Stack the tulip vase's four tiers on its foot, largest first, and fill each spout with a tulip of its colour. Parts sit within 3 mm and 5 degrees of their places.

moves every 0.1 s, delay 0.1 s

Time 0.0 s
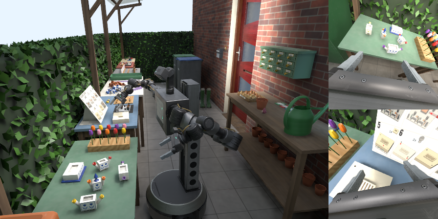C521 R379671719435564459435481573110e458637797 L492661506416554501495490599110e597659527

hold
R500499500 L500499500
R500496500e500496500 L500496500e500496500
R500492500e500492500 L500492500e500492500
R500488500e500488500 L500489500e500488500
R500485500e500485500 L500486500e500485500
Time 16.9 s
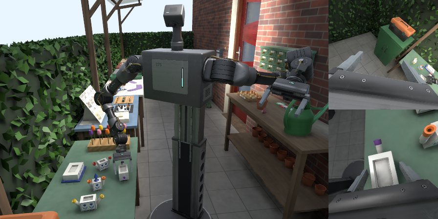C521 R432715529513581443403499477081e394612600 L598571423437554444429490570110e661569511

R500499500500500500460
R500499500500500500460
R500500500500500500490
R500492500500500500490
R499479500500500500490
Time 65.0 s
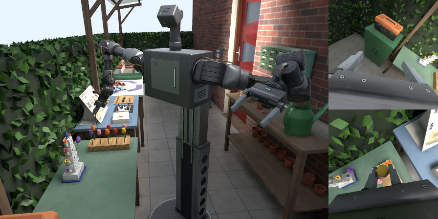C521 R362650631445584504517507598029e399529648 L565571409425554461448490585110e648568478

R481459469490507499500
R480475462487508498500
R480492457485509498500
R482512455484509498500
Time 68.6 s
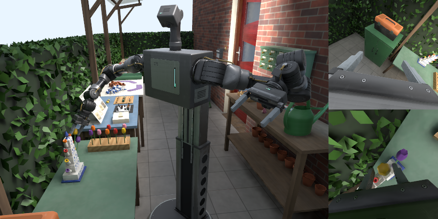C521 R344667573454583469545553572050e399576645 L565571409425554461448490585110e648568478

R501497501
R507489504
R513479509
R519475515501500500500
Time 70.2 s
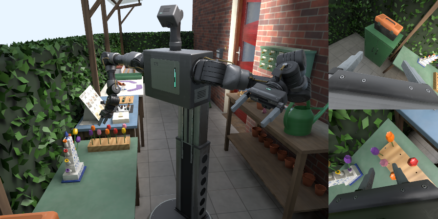C521 R379670620449586503535517592050e399553651 L565571409425554461448490585110e648568478

R522526541513498501500
R508530529509498501500
R496531517
R488529508
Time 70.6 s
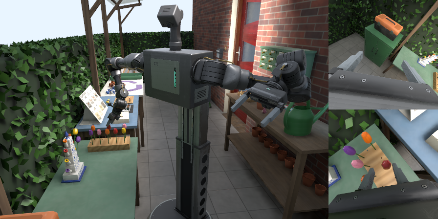C521 R388680636448584516532501595050e404564654 L565571409425554461448490585110e648568478

R489524505
R493515502
hold
hold
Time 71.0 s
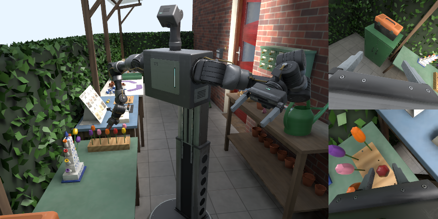C521 R384690639447583517531501595050e407572655 L565571409425554461448490585110e648568478

hold
hold
R500500500500500500460
R500500500500500500460
R500500500500500500460
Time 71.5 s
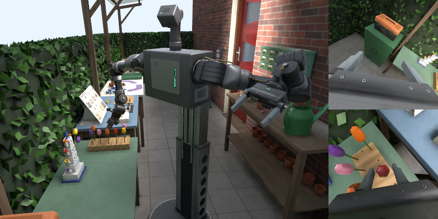C521 R384690638447583517531501595050e407572655 L565571409425554461448490585110e648568478

R500500500500500500460
R500500500500500500469
hold
R500492500
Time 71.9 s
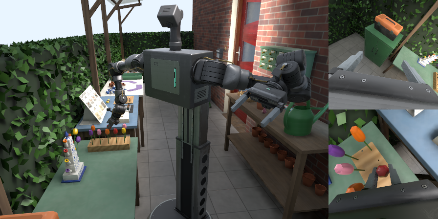C521 R384690638447583517531501595029e407572655 L565571409425554461448490585110e648568478

R500478500
R499462499
R498452498
R493446494499498501500
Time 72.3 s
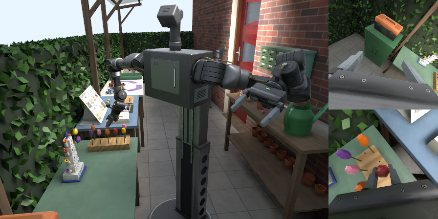C521 R384680638447583517531501595029e404565654 L565571409425554461448490585110e648568478

R487445490498495501500
R481444485497492500500
R477445481497491500500
R476447478496490501500e485441469
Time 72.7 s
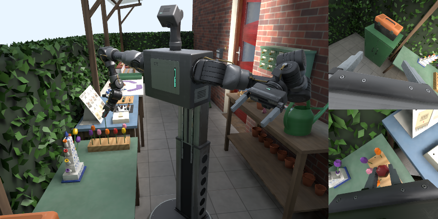C521 R378658634446583511524503597029e396542647 L565571409425554461448490585110e648568478

R476449474495489501500e490444468
R477451469494488501500e495448468
R477454462492487501500e500452471
R481465454491486501500
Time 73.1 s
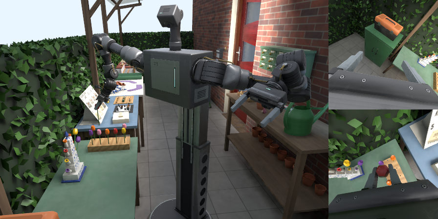C521 R369638623445583497509510599029e392520634 L565571409425554461448490585110e648568478

R486481446489484501500
R489497440487485501500
R490508439486487501500e495520509
R484512441487490501500
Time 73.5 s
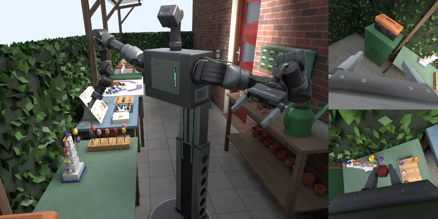C521 R364631601447580473490525596029e393512630 L566571409425554461448490585110e648568478

R475509445488493501500
R465503450490496501500e492520499
R458499456491500501500e490515493
R461500466494502500500
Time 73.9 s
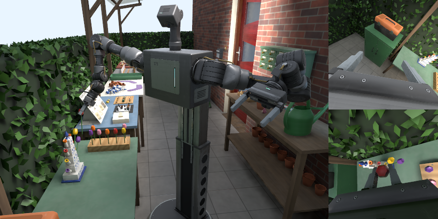C521 R354634579449574457481539590029e389522632 L565571409425554461448490585110e648568478

R471506474496502500500
R484509485498501500500
R494507494
hold
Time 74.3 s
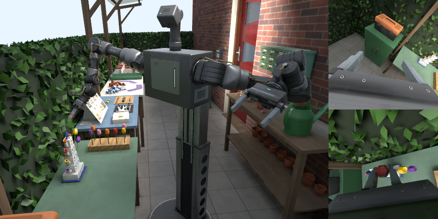C521 R344636570448572454483544588029e386528629 L565571409425554461448490585110e648568478

hold
R501499500
hold
R501503498
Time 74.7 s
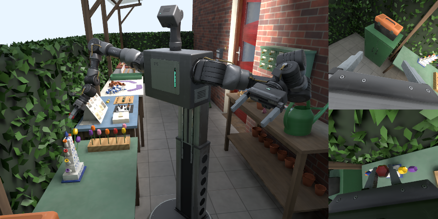C521 R344636570448572454483544588029e386529630 L565571409425554461448490585110e648568478

R501506497499500500500
R501508497
R501508497
R501510496
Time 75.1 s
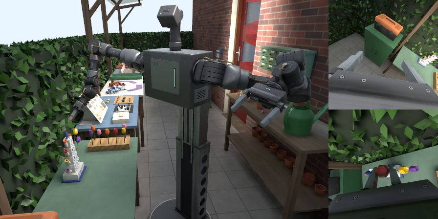C521 R344639569448572453483545588029e386532630 L565571409425554461448490585110e648568478

R501511494
R500513493
R500515492
R501516492
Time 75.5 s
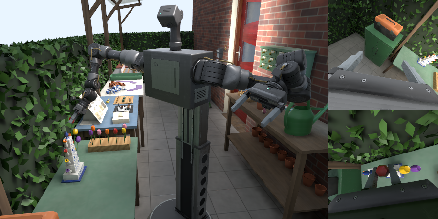C521 R345643566448572454483545588029e385537630 L565571409425554461448490585110e648568478

R501515492
R500509495
R500504498
hold
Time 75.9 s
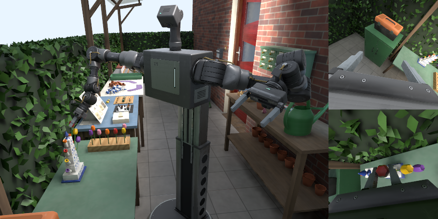C521 R345648564448572454483545588029e382542627 L565571409425554461448490585110e648568478

hold
hold
R500500500500499499521
hold
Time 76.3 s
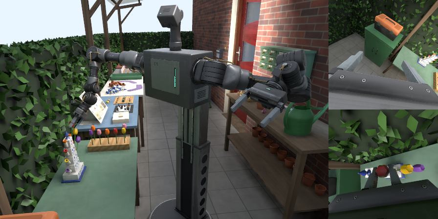C521 R345648564448571453483545588029e382542627 L565571409425554461448490585110e648568478

R500500500500500500500
hold
hold
hold
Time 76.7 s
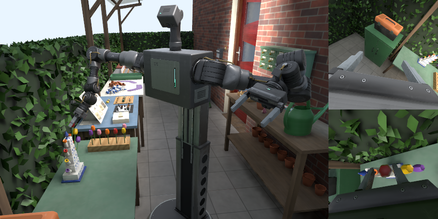C521 R345648564448572453483545588050e382542627 L565571409425554461448490585110e648568478

R504495503
R511485509e511488517
R518480516e514483519
R523482521502500500500
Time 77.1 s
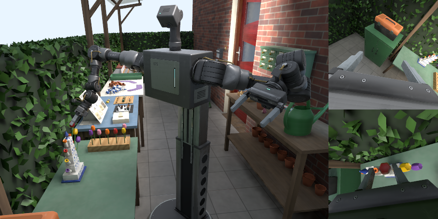C521 R347645566448572453483545588050e384541630 L565571409425554461448490585110e648568478

R527494527504501500500
R530509532508502500500
R533523537510502500500
R534530540511502500500
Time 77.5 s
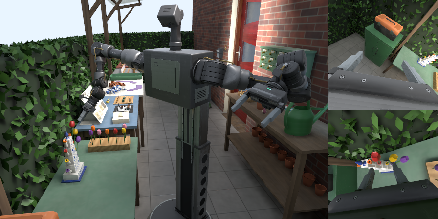C521 R358644577447575459484538591050e388535636 L566571409425554461448490585110e648568478

R534531540511502500500
R535531540511502500500
R535531539511502500500
R534530539511502500500
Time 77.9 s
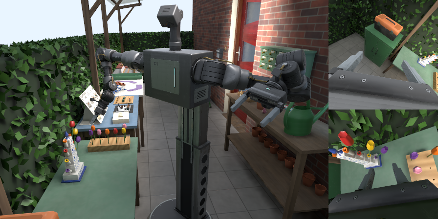C521 R371656594446580472486525596050e392544643 L565571409425554461448490585110e648568478

R534531539511502500500
R534531540512502500500
R531533538511502500500
R527536535510502500500
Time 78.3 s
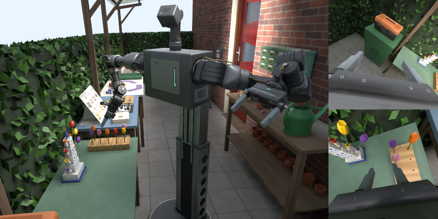C521 R384669609446583486489509599050e401557652 L565571409425554461448490585110e648568478

R515537526507502500500
R501536514504501500500e526532511
R490532504
R487528500501500500500
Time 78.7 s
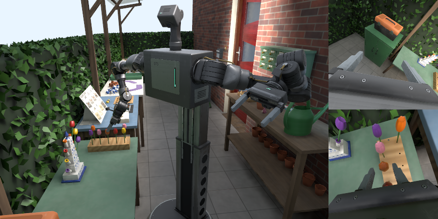C521 R388683618445583494490501600050e412571659 L566571409425554461448490585110e648568478

R490519499
R495509499
hold
hold
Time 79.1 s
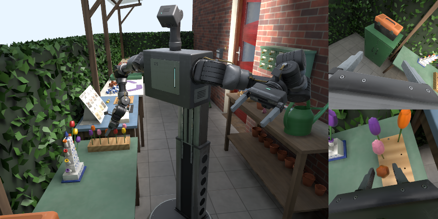C521 R385690618445583494490500600050e416578659 L565571409425554461448490585110e648568478

hold
R500500500500500500460
R500500500500500500460
R500500500500500500460
R500500500500500500461
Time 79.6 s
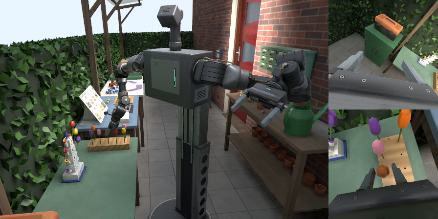C521 R385689618445583494490500600039e416578659 L565571409425554461448490585110e648568478

hold
hold
R500498500
R500486500
R500471500
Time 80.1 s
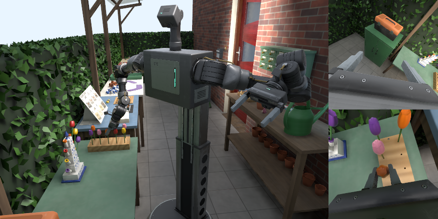C521 R385689618445583494490500600029e416578659 L565571409425554461448490585110e648568478

R498457497
R495451493499498500500
R487450482498494501500
R479452472497490501500
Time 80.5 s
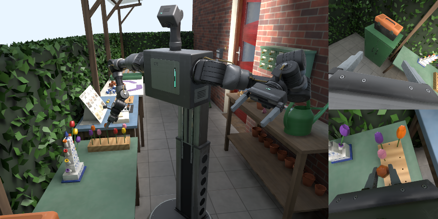C521 R385675617445583494490501599029e405563656 L565571409425554461448490585110e648568478

R473457464496488502500
R470459460495486502500
R470461459494486502500
R471461459494486502500
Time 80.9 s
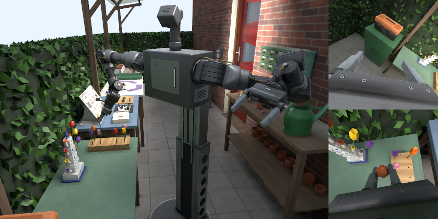C521 R376657604445582481475505597029e392545642 L565571409425554461448490585110e648568478

R471461460495486502500
R471461460495486502500e487455462
R471461460495486501500
R471461459495486501500
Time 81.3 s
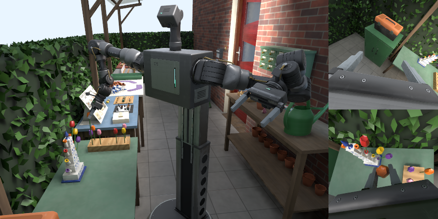C521 R364642588449578465456511589029e385527628 L565571409425554461448490585110e648568478

R471460459495486502500e500464469
R472461460494486502500e502468473
R473464461494486502500e503474477
R474469463495487502500e502481481
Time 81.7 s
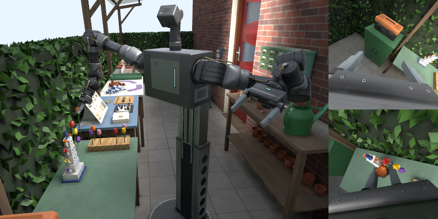C521 R354626572456575450440516578029e385512615 L565571409425554461448490585110e648568478

R481482470497490502500
R488496480498494501500
R494503490
hold
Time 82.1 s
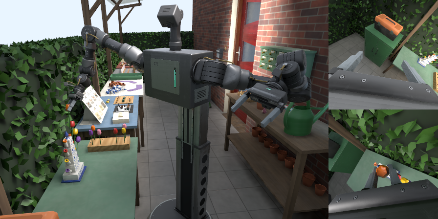C521 R346618559462571441429519568029e385508609 L565571409425554461448490585110e648568478

hold
hold
hold
R501503499
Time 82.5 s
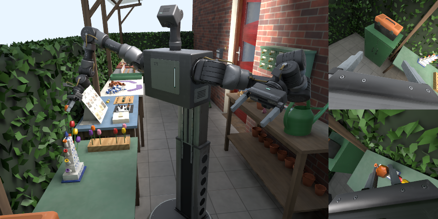C521 R346619558462571440429519568029e384509609 L565571409425554461448490585110e648568478

R501506498500499499500
R501509498
R500509498
R500510497
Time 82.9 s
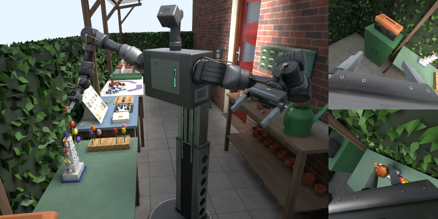C521 R346621558463571440429520567029e384511609 L565571409425554461448490585110e648568478

R500511497
R500514496
R501517496e492517496
R500517496
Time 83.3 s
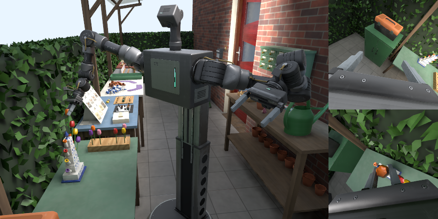C521 R346625557463571440429520567029e382515609 L565571409425554461448490585110e648568478

R500516496
R500510497
hold
hold
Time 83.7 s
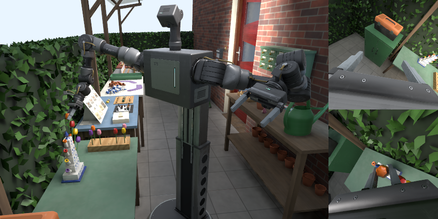C521 R346632555463571440429520567029e379521607 L565571409425554461448490585110e648568478

hold
hold
R500500500500500500521
hold
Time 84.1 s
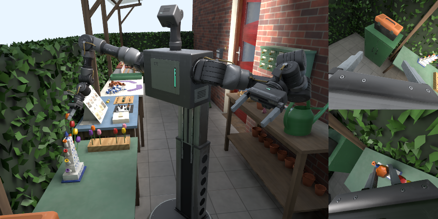C521 R346632555463571440429520567029e379521607 L565571409425554461448490585110e648568478

hold
hold
R501498501
R505490508
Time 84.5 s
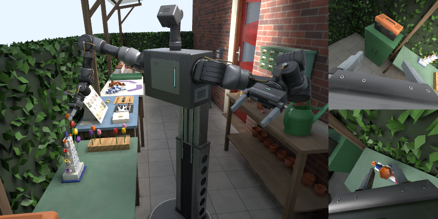C521 R346632555463571440429520567050e379521607 L565571409425554461448490585110e648568478

R510482517
R514482524500501500500
R514491529501503500500e511489516
R513510534502507501500e504505516
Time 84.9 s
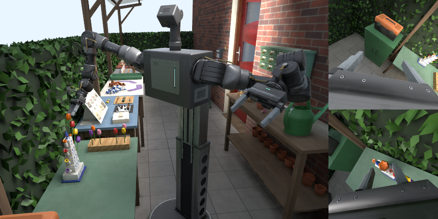C521 R350626562463571441429520568050e383516612 L565571409425554461448490585110e648568478

R511527539504509501500e501521522
R509540543504511501500e500533529
R508544544505512501500e502539531
R510544545505512501500
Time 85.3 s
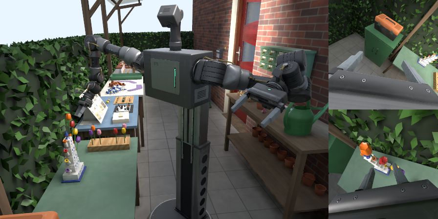C521 R354637577455573449438515577050e384522621 L565571409425554461448490585110e648568478

R510543544505512501500e514543541
R511543543505512501500e520544544
R511543542504512501500
R510543544505512501500
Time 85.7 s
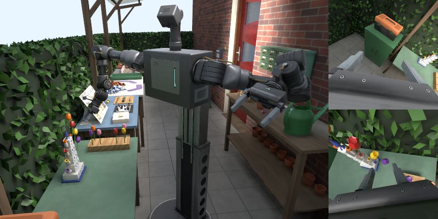C521 R357654595446575462452509587050e388539636 L565571409425554461448490585110e648568478

R509544544505512501500
R507546541505511501500
R504547535504510501500
R496544522503507501500
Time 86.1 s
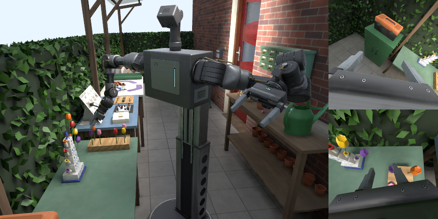C521 R360672612440576476465503594050e399557651 L565571409425554461448490585110e648568478

R488539509502504501500
R484531500
R486525497
R491514497
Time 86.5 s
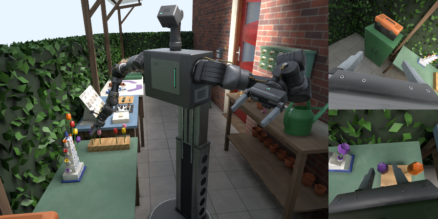C521 R356687615438576481470500595050e412577657 L565571409425554461448490585110e648568478

hold
hold
hold
hold
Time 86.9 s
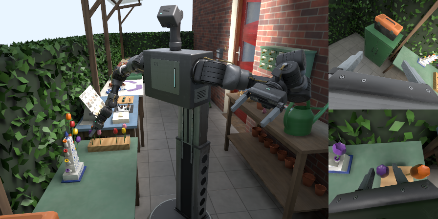C521 R354689615438576481470500595050e414582657 L565571409425554461448490585110e648568478

R500500500500500500460
R500500500500500500460
R500500500500500500460
hold
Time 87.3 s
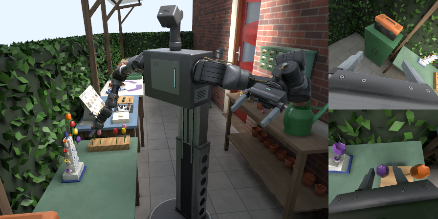C521 R354689615438576481470500595043e414582657 L565571409425554461448490585110e648568478

R500500500500500500464
hold
R500497500
R500485500
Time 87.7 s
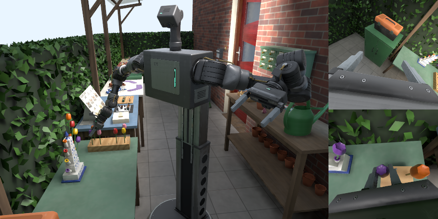C521 R354689615438576481470500595029e414582657 L565571409425554461448490585110e648568478

R500471500
R501460498
R505458494501499500500
R516468482503498500500
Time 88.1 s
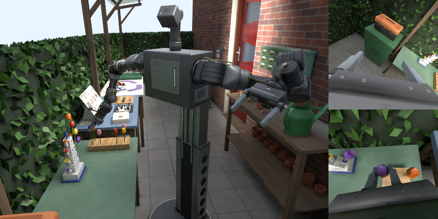C521 R355677614438576481470500595029e408570656 L565571409425554461448490585110e648569478

R527482470505497501500
R534494459506496501500
R535500454507495501500
R532503450509494500500
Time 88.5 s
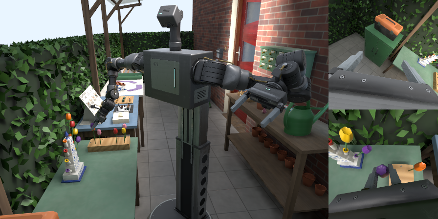C521 R365671602438577484466493594029e404563654 L565571409425554461448490585110e648569478

R526504447509493500500
R520503443510493499500
R516503441510493499500
R511502440510493499500
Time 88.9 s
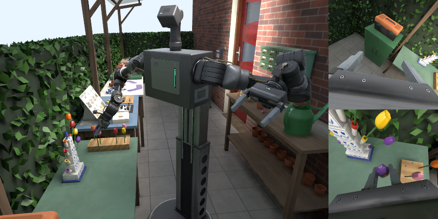C521 R376672581439579489458481589029e415586655 L565571409425554461448490585110e648568478

R507502440510493498500e506560457
R502501440511493498500
R499501440511494498500
R498502440511494497500e507552436
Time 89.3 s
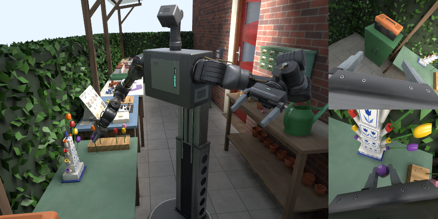C521 R378672558442581495449469580029e418610639 L565571409425554461448490585110e648568478

R494501441511494498500e497538432
R490501442511494498500e492528431
R486500442511494498500e489520430
R484501443510494496500e490514429
